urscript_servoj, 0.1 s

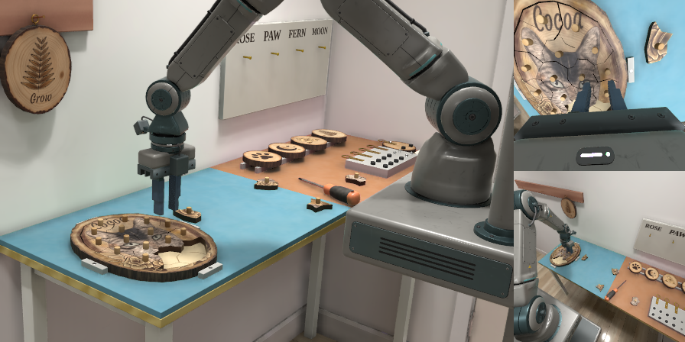R joints -33 46 -8 96 9 38 28, 542 251 851, 0 0 -100, -12 -99 0, 28. Torso joints 543. Base. Camera -277 1208 1331, 51 -80 -30, -83 -55 6
servoj([-0.5795, 0.8112, -0.1366, 1.6830, 0.1546, 0.6574, 0.4850])
rq_move(189)
set_torso([0.543])
set_base([0.000, 0.000, 0.0000])

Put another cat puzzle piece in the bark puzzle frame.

servoj([-0.4970, 0.8032, -0.1581, 1.7091, 0.1828, 0.6429, 0.4843])
set_base([0.000, 0.000, -0.0002])
